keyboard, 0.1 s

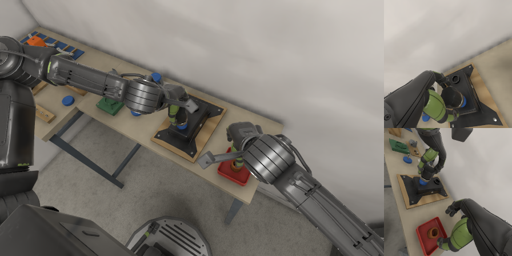R 76 515 233, 0 100 1, -7 -1 100, 62, tips 15 8 124, 24 85 126, 7 85 125, -10 40 66, -21 39 59. L -85 524 376, 1 100 -1, -31 0 -95, 61, tips 15 -9 124, 24 -85 125, 6 -85 126, -10 -40 66, -22 -39 60. Base. Camera 664, -7 85 51, 100 8 0

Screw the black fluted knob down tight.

L> s1 q12 j1 x1
